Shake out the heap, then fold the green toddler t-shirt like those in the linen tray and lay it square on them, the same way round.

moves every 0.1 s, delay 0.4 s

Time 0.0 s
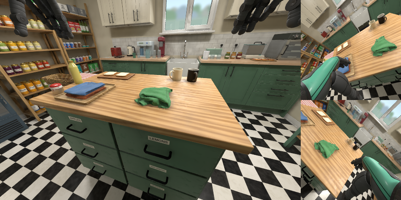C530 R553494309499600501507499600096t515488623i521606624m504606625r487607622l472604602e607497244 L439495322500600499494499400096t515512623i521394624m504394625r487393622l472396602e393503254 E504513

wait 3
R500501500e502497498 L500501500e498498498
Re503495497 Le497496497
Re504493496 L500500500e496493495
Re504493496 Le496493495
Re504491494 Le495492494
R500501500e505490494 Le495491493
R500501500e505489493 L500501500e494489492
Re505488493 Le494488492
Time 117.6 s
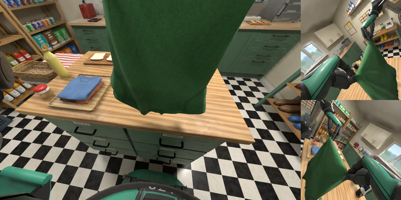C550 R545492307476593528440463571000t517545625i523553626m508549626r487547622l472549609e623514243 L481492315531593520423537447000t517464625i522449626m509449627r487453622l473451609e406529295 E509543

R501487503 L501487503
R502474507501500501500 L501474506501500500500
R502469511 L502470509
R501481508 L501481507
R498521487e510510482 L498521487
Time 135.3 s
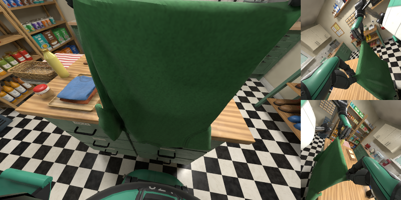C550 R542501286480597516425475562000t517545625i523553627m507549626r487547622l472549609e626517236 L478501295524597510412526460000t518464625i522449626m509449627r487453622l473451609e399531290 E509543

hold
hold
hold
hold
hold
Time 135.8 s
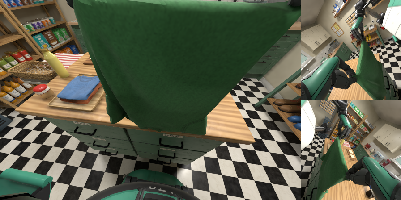C550 R542501286480597516425475562000t517545625i523553627m507549626r487547622l472549609e626517236 L478501295524597510412526460000t518464625i522449626m509449627r487453622l473451609e399531290 E509543

hold
hold
hold
hold
hold
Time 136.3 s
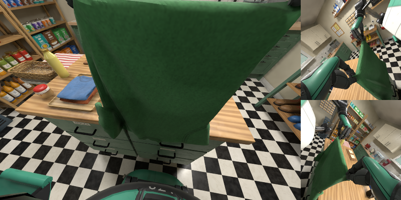C550 R542501286480597516425475562000t517545625i523553627m507549626r487547622l472549609e626517236 L478501295524597510412526460000t518464625i522449626m509449627r487453622l473451609e399531290 E509543

hold
hold
hold
hold
hold
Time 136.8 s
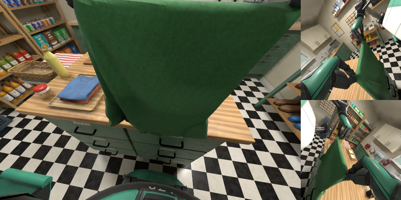C550 R542501286480597516425475562000t517545625i523553627m507549626r487547622l472549609e626517236 L478501295524597511412526460000t518464625i522449626m509449627r487453622l473451609e399531290 E509543

hold
hold
hold
hold
hold
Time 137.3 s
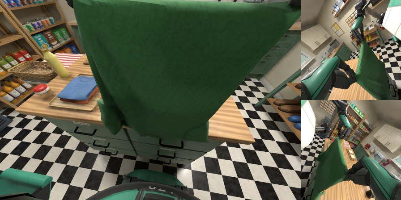C550 R542501286480597516425475562000t517545625i523553627m507549626r487547622l472549609e626517236 L478501295524597511412526460000t518464625i522449626m509449627r487453622l473451609e399531290 E509543

hold
hold
hold
hold
hold
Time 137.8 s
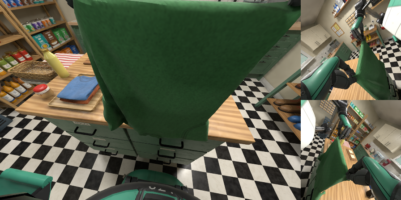C550 R542501286480597516425475562000t517545625i523553627m507549626r487547622l472549609e626517236 L478501295524597510412526460000t518464625i522449626m509449627r487453622l473451609e399531290 E509543

hold
hold
hold
R500507500 L500508500500500501500
R500515501 L500516502500499501500
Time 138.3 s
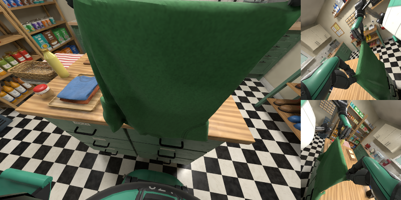C550 R542501286480597516425475562000t517545625i523553627m507549626r487547622l472549609e626517236 L478501295524597510412526460000t518464625i522449626m509449627r487453622l473451609e399531290 E509543

R500520503500501500500 L500522503499499501500
R500521505 L500522505499499501500
R500522507500501499500 L500523507499499501500e489513489
R501523509499501499500e502505492 L500523509500498501500
R502523513499502499500 L501524512500497502500
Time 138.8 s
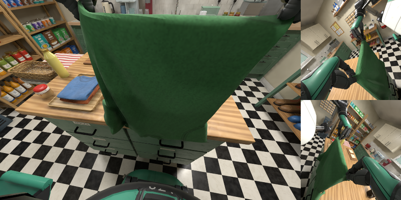C550 R542506287480597516426475562000t517545625i523553627m507549626r487547622l472549609e627520234 L478507295523597510412525459000t518464625i522449626m509449627r487453622l473451609e397534289 E509543

R502522517499503499500 L502523516499497502500
R503523522499504498500 L504523522499496502500
R503522527498504498500 L505522528499496502500
R504522531498504498500 L505523532499496502500
R504523533499504499500 L505523534499496502500
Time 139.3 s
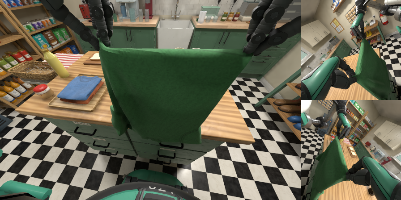C550 R543518293482597515427477565000t517545625i523553627m507549626r487547622l472549609e628523232 L479519301520598510413522456000t518464625i522449626m509449627r487453622l473451609e393541284 E509543

R504524534499504498500 L505524534499496502500
R505525534499505498500 L506524534499496502500
R504527534499504498500e497502515 L506526534499496502500
R504528533499504499500 L505528533500496502500
R504528533499503499500 L505529533500496502500
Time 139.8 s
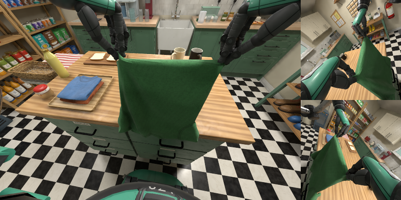C550 R545531310487598513432482571000t517545625i523553627m507549626r487547622l472549609e627525238 L481532318515598508416517449000t518464625i522449626m509449627r487453622l473451609e394546284 E509543

R504528533499503498500 L505528533499497502500
R505529533498504498500 L506529533499497502500
R504529533498504498500 L505530533499496502500
R504529533499503498500 L505530533499496502500
R504529533499503498500 L505529533499497502500
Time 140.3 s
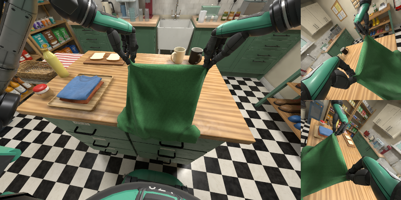C550 R547544325490599511435486575000t517545625i523554627m507549626r487547622l472549609e624527246 L483545334511599507418513444000t518464625i522449626m509449627r487453622l473451609e398551286 E509543

R504529532499503499500e491504517 L505528533499497502500
R504529532499503499500e489505519 L506528533499497502500
R504527532499503499500e489506518 L505528532500497502500
R504528531499503499500 L505528531500498502500
R504526530499502499500 L505527530500498501500
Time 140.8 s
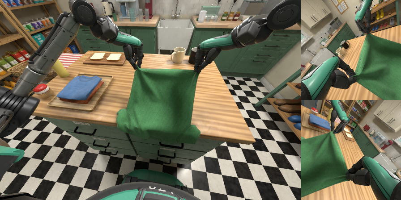C550 R549561344494600507440491579000t517545625i523554627m507549626r487547622l472549609e620531256 L485562352507600504422508439000t518464625i522449626m509449627r487453622l473451609e404556290 E509543

R504525529499502499500 L505526529499498501500
R504525528499502499500 L504525528499498501500
R504524527500502499500 L504523527500498501500
R504523526500502499500 L504522526500498501500
R503521525500502499500 L504520525500498501500
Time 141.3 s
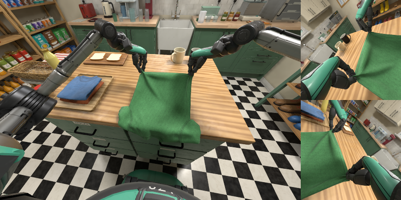C550 R551574358496600504442494581000t517545625i523554627m507549626r487547622l472549609e613535266 L487575366504600503423505436000t518464625i522449626m509449627r487453622l473451609e412559294 E509543

R503519523499502499500 L504519523500498501500
R503518522499501499500 L504518522500499502500
R502517520499501499500 L503517520
R502515519 L503515519499499501500
R502513517500501499500 L503514517
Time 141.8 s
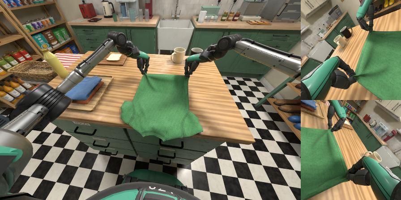C550 R553585371498600502445497583000t517545625i523554627m508549626r487547622l472549609e604540275 L489587379502600501425502434000t518464625i522449626m509449627r487453622l473451609e422560298 E509543

R502512515499501499500 L503511514500499501500
R501507509 L501507509
L500502503
hold
R500499499501500499500
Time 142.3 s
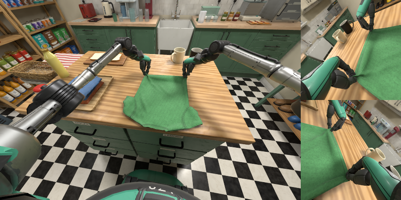C550 R554594381499600499446500584000t517545625i523554627m508549626r487547622l472549609e595543281 L490595389500600499426499433000t518464625i522449626m509449627r487453622l473451609e431559302 E509543

hold
L500500500
hold
hold
L500502500t502467484i497518492m496511494r500498500l499498501
